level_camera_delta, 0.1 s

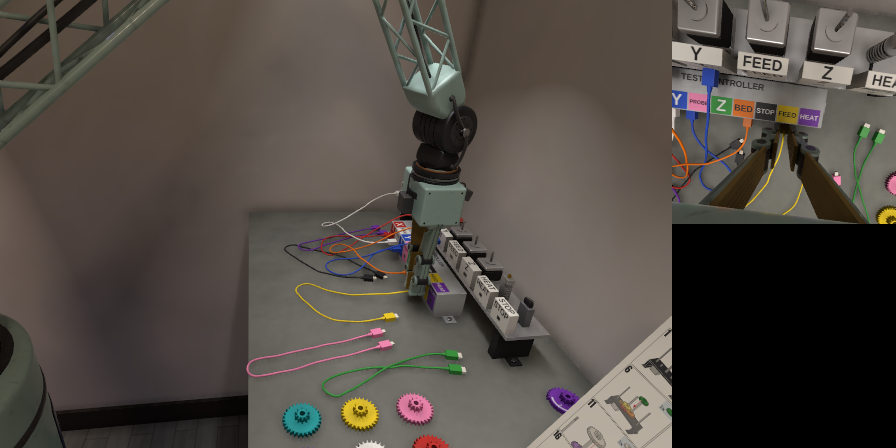R 209 523 781, 0 100 0, 17 0 -99, 15. Base. Camera 573, 3 45 89, 100 -8 0

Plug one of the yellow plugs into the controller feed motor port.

R504500501500500499485
